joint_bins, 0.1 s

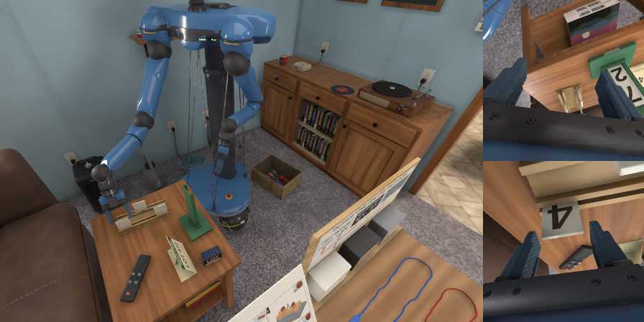R joints -7 36 47 20 -67 -53, 686 -71 87, 25 34 -91, -81 58 0, 68. L joints -1 -46 143 6 -73 -57, 258 188 160, 41 -11 -90, 79 54 29, 94. Torso joints 528. Base. Camera 1008 686 959, -69 -33 -65, -44 90 0

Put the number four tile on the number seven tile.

128 130 121 129 133 126 184 128 128 128 128 128 128 255 128 128 128 128
